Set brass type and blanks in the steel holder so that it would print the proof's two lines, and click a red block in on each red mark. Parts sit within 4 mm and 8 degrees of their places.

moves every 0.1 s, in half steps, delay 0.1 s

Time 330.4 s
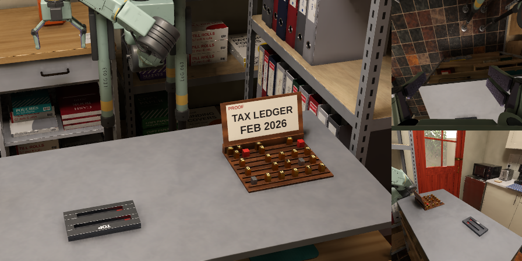C531 R399690691500600500598500517120e474672666

hold
R500494500
R500480500e500482500
R500466500e500466500
R500464500e503460499
R500470500e503468499
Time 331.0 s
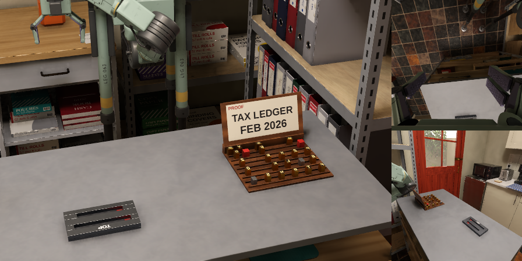C531 R399685691500600500598500517120e474669666

hold
hold
hold
R500498500
hold
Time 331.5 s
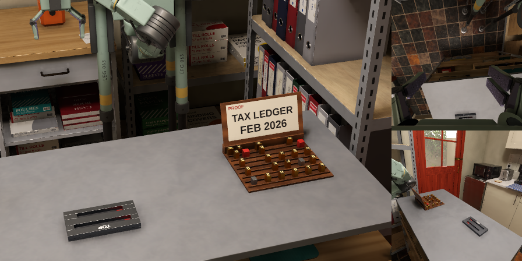C531 R399682691500600500598500517120e474665666

hold
B506498503
B518494509
B533489517
B545485523
B554483527
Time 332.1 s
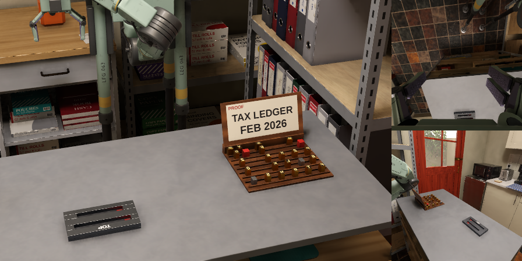C531 R400682686500600500598500519120e477665660

B558482529
B558481530
B555482528
B547485524
B538488520
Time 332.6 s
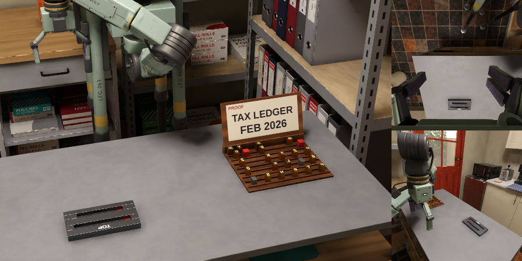C531 R410682647500600500595500530120e488665633

B525492514
B513496507
hold
hold
hold
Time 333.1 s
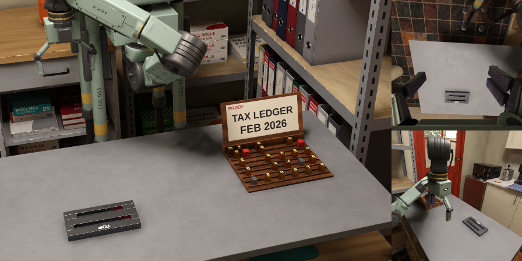C531 R415682633500600500594500534120e493665622

hold
hold
hold
R519500499500492500500
R541500496500484500500e544500520
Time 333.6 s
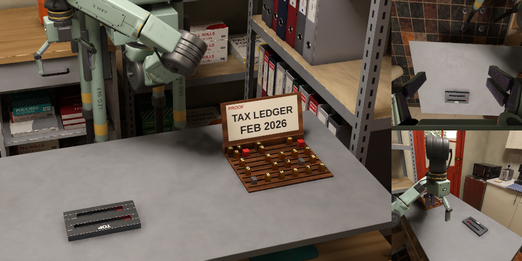C531 R415682634500600500594500534120e493665622

R568500492500470500500e574502536
R587502491500460500500e591502550
R599502491500452500500e599504564
R599502491500450500500e594504573
R599504491501446498500e589502584
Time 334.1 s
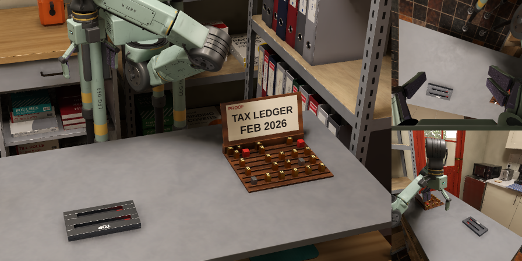C531 R433682632499600500580501560120e512665633

R593504490501446498500e577502584
R587504491501448498500e565502584
R584504492501448498500e556502584
R583504491501446498500e549502584
R583504491500446500500e540502584
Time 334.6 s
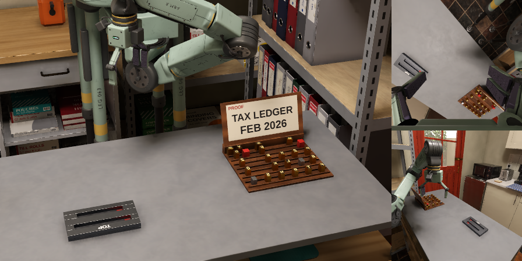C531 R458684629499600500542500591120e532667655

R580504492500448500500e533502580
R577504493499448497500e525502574
R577504493499446497500e520500571
R577504493501446498500e517502569
R578506491500448500500e512502564
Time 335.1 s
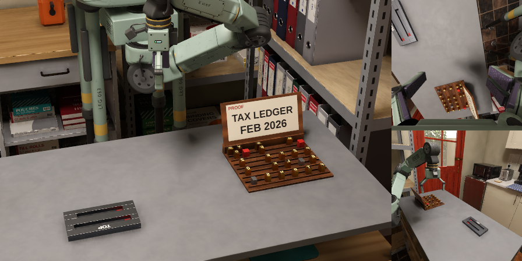C531 R479685627500600500494500600120e541668676

R578506491498448499500
R576506492499448497500
R577506493501448498500
R577508493500448500500
R577508493500448500500
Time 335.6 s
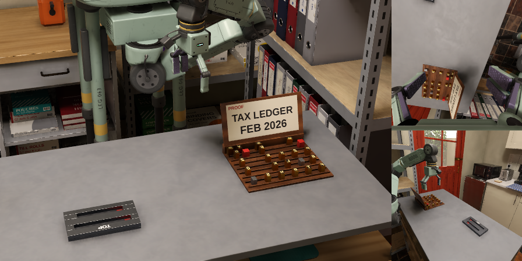C531 R500686625500600500447500585120e544669691

R580508492499446497500
R580508492499446497500e502504526
R583510491501448498500e503508520
R587512491500448500500
R587514491498448499500e504510514
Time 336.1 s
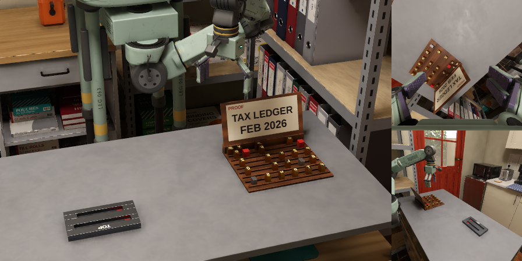C531 R522689623499600500413499549120e544670700

R590516490499448497500e506512506
R597522490501448498500
R599526491501448498500
R587530491498454499500e499500506
R576536492498462499500e498498508
